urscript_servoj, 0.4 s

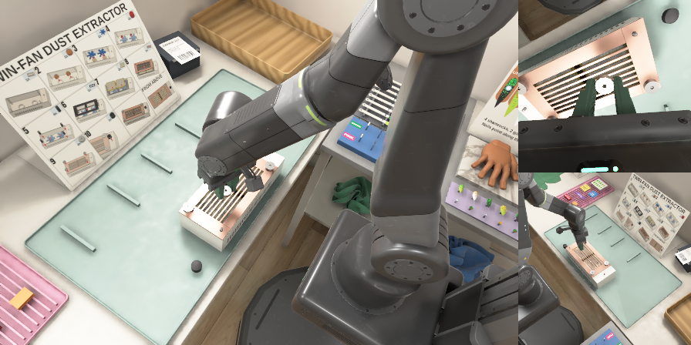R joints -16 28 114 -2 38 -143, 409 26 134, 1 -2 -100, 34 94 -1, 22. Torso joints 470. Base. Camera 205 380 790, 21 -54 -82, -85 -51 12
servoj([-0.2709, 0.4956, 1.9889, -0.0265, 0.6550, -2.5021])
rq_move(203)
set_torso([0.470])
set_base([0.000, 0.000, 0.0000])

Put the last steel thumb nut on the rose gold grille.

servoj([-0.4532, 0.4580, 2.0378, -0.0055, 0.6461, -2.6005])
rq_move(234)
set_base([0.000, 0.000, 0.0003])
